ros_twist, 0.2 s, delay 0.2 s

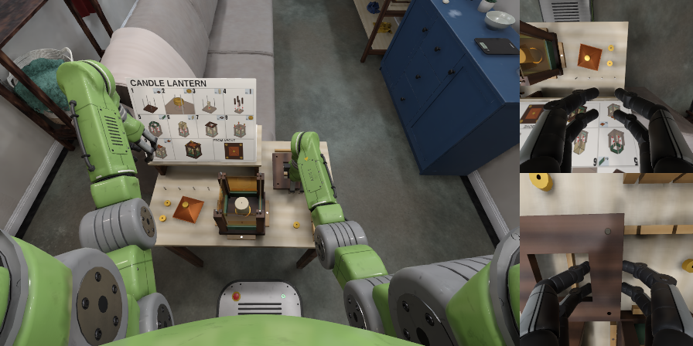R 521 -139 848, 0 0 -100, -100 0 0, 39, tips 18 -27 146, 18 27 146, -18 27 146, -18 -28 146. L 493 348 1098, 0 0 -100, 5 100 0, 21, tips 18 19 147, 18 -18 146, -18 -19 147, -18 19 147. Base. Camera 101 1 1659, 50 0 -87, 0 -100 0

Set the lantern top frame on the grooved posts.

right_twist: {linear: {x: -0.003, y: 0.002, z: 0.245}, angular: {x: 0.00, y: 0.00, z: 0.00}}
right_gripper: {position: 0.024}
right_thumb: {thumb_x: 0.000, thumb_y: 0.000, thumb_z: 0.000}
right_index: {index_x: 0.000, index_y: 0.000, index_z: 0.000}
right_middle: {middle_x: 0.000, middle_y: 0.000, middle_z: 0.000}
right_ring: {ring_x: 0.000, ring_y: 0.000, ring_z: 0.000}
left_twist: {linear: {x: 0.000, y: 0.000, z: 0.000}, angular: {x: 0.00, y: 0.00, z: 0.00}}
left_gripper: {position: 0.021}
left_thumb: {thumb_x: 0.000, thumb_y: 0.000, thumb_z: 0.000}
left_index: {index_x: 0.000, index_y: 0.000, index_z: 0.000}
left_middle: {middle_x: 0.000, middle_y: 0.000, middle_z: 0.000}
left_ring: {ring_x: 0.000, ring_y: 0.000, ring_z: 0.000}
cmd_vel: {linear: {x: 0.000, y: 0.000}, angular: {z: 0.00}}
